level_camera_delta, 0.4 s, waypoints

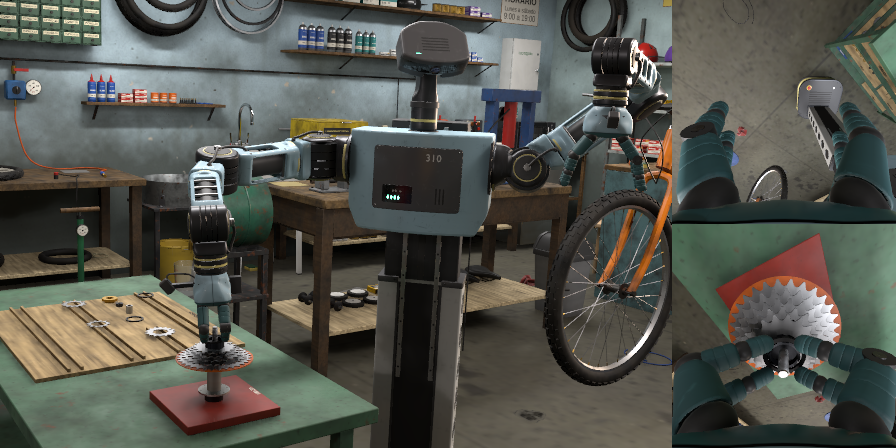R -201 471 1369, 6 100 0, -19 1 98, 17, tips 19 -17 110, 19 17 109, -19 18 109, -19 -18 109. L 490 151 1423, 0 100 0, -97 0 24, 112, tips 19 66 131, 19 -66 131, -19 -66 131, -19 66 131. Base. Camera 595, 1 17 98, 100 -4 0

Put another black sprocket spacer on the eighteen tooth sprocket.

R499502500499500507485t500503498i500496497m500494497r500506496 L500500500 B500500500
